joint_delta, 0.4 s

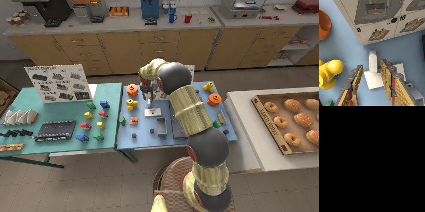R joints -28 35 27 71 0 47 -147, 633 325 111, 1 0 -100, -8 -100 0, 42. Torso joints 256. Base. Camera 49 201 933, 53 3 -85, 6 -100 0

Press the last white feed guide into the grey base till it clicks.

R502510504497501490503500 B500500500
